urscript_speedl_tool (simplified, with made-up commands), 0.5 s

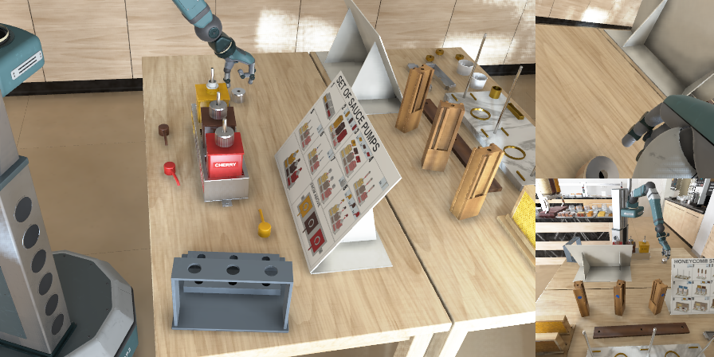R -29 860 1489, -3 100 6, 91 1 42, 39, tips 15 10 125, 15 84 125, 6 44 74. Base. Camera 1723, 4 64 77, 100 -7 0

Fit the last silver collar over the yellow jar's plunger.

speedl(in_tool([-0.002, 0.001, 0.030, 0.00, 0.00, 0.00]), a=5)
rq_move(152)
set_thumb([0.000, 0.000, 0.000])
set_index([0.000, 0.000, 0.000])
set_middle([0.000, 0.000, 0.000])
set_base([0.000, 0.000, 0.000])
